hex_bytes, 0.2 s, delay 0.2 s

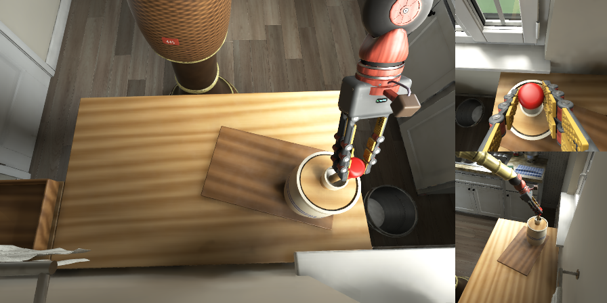R 250 485 133, 7 80 -60, -99 0 -12, 39. Camera 828, -1 95 32, 100 1 0

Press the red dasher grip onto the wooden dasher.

8017FD8098087F7806C66
